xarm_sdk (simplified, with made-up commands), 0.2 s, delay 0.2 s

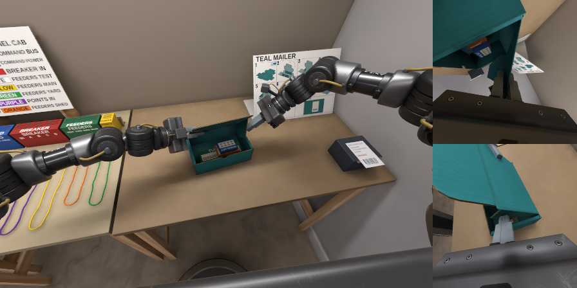R 581 -182 138, -4 70 -71, 100 6 0, 0. L 574 2 144, 43 -83 -35, 76 13 64, 9. Base. Camera 124 -8 610, 63 -7 -77, -11 -99 0
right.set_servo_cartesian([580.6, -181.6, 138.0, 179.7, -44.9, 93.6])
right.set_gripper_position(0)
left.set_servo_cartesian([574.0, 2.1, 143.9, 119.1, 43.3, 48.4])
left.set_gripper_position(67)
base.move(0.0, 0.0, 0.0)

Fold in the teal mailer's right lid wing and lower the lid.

right.set_servo_cartesian([577.8, -212.2, 132.6, 179.8, -45.0, 93.6])
right.set_gripper_position(1)
left.set_servo_cartesian([561.5, -3.2, 123.3, 111.4, 32.3, 43.6])
left.set_gripper_position(33)
